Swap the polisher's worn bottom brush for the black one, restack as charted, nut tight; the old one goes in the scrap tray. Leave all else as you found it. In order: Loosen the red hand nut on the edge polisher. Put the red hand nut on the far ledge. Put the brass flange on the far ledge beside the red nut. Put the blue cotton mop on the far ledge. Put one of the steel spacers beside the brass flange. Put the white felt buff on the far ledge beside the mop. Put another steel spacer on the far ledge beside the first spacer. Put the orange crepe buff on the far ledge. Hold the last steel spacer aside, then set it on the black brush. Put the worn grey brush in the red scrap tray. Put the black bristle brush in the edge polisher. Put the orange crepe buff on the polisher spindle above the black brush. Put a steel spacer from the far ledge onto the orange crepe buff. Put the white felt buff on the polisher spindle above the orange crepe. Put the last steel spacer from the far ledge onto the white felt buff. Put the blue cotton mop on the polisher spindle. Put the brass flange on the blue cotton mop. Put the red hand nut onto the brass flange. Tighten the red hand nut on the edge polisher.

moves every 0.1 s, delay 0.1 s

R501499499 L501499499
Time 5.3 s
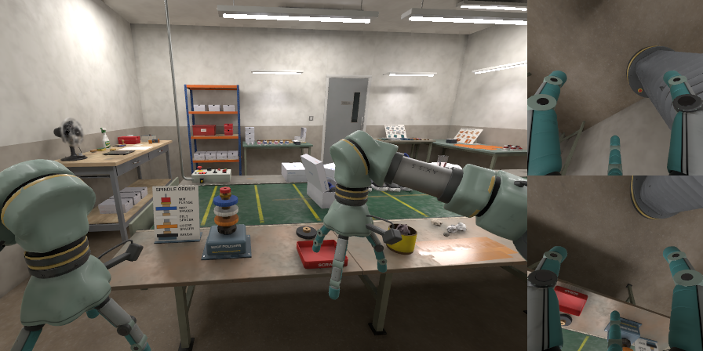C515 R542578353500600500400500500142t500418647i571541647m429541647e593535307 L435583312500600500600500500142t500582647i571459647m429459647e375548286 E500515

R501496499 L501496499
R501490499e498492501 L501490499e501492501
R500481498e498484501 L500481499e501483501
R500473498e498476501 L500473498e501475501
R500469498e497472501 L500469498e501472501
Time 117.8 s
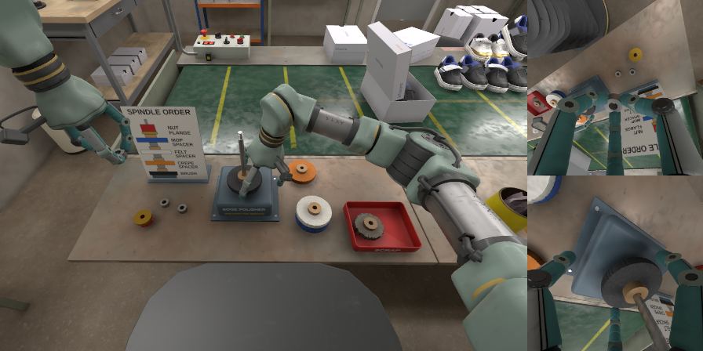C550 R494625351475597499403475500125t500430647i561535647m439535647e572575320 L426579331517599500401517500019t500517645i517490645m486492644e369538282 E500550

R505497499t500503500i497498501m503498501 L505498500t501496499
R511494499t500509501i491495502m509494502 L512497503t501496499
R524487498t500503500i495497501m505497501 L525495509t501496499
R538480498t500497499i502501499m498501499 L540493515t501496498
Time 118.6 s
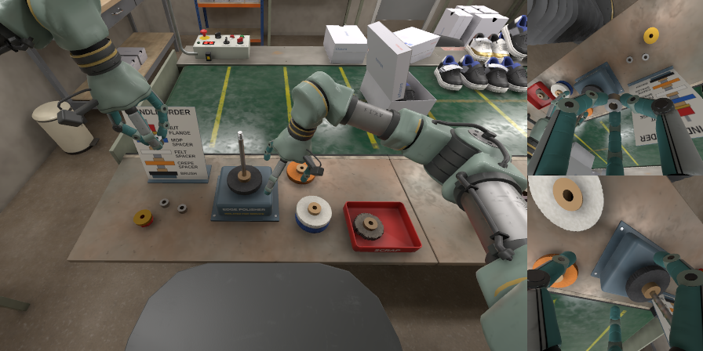C550 R513617348477597500403477500121t500431646i559534647m441534647e586571317 L446577340516599500401516500019t500517645i517490645m486492644e380535296 E500550

R540503517500500492500 L567492520t501496498
R538509535500500491500 L567493519t501496498
R537514548500500490500 L562494516t501496498
R537516553500500490500 L554495513t501496499
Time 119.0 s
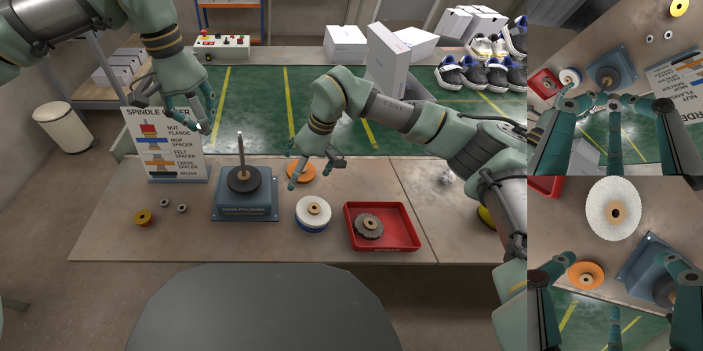C550 R527619355487599500401487500122t500431646i560534647m441534647e593566315 L470574348516599500401516500019t500517644i517490645m486492644e399532311 E500550

R534518550500500491500 L541500509t501496499
R529521542501500491500 L528506506t501496499
R520525530501500493500 L515511502t501496498
R513529519 L507512500t501496498
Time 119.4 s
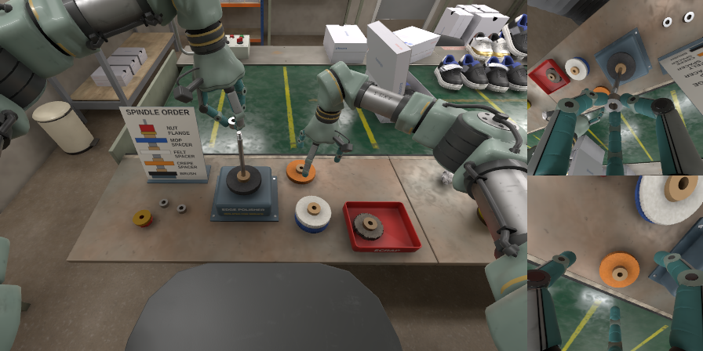C550 R539626372498600499400498500122t500431646i560534647m441534647e586563318 L484575351516599500401516500019t500517645i517490645m486492644e413532317 E500550

R507527510 L501509499t501496498
R503521504 L500505499t501496498
R500512500 Lt501496498
Lt501496498
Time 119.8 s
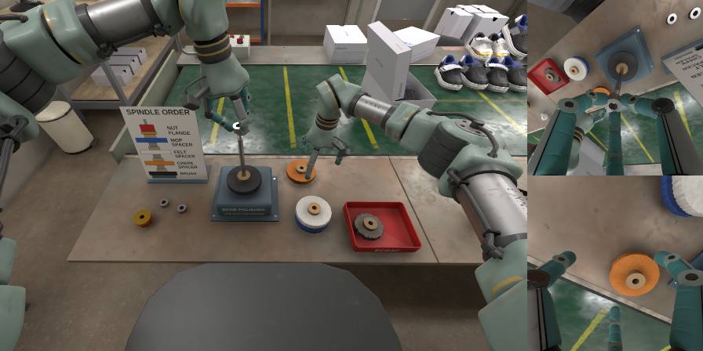C550 R542635376500600499400500500122t500431646i560534647m441534647e582567319 L485578351517599500401517499019t500517645i517490645m486492644e414534318 E500550

R500500498 Lt501496498
Lt501496498
Lt501496499
R500499499 Lt501496499
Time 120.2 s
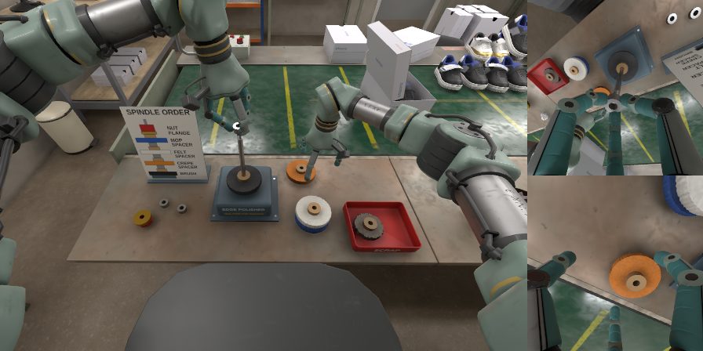C550 R542636376500600500400500500122t500431646i560534647m441534647e582568319 L485578351517599500401517500019t500517644i517490645m486492644e414534318 E500550

Lt501496499
Lt501496498
L499498498t501496498
Lt501496498
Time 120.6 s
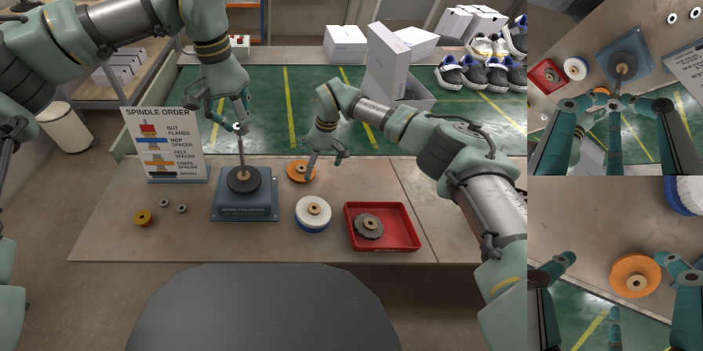C550 R542636376500600500400500500122t500431646i560534647m441534647e582568318 L485579351517599500401517500019t500517645i517490645m486492644e414534318 E500550

Lt501496498
L499499499t501496498
Lt501496498
Lt501496498
Lt501496498
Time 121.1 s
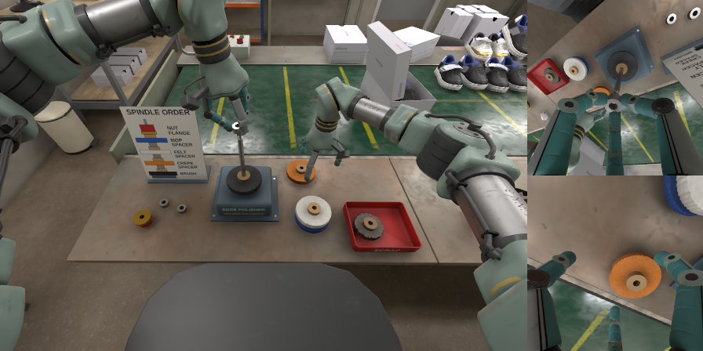C550 R542636376500600500400500500122t500431646i560534647m441534647e582568318 L485578351517599500401517500019t500517644i517490645m486492644e414534318 E500550

L500500498t501496499
L501501498t501496499
L501503499t501496499
L501504499t501496498
L500505499t501496498
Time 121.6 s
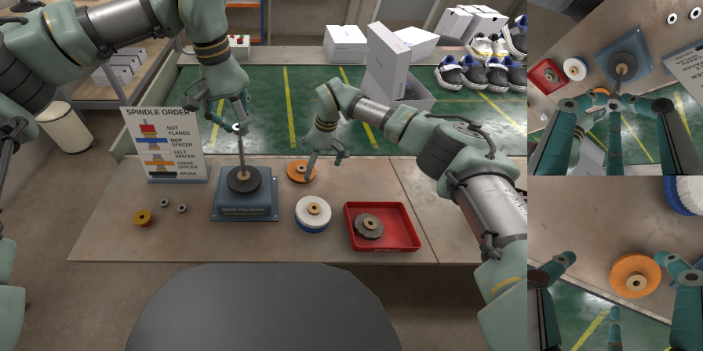C550 R542636376500600500400500500122t500431646i560534647m441534647e582568319 L485579351517599500401517500019t500517645i517490645m486492644e414535318 E500550

L500505498t501496498
L499503498t501496498
Lt501496498
Lt501496498
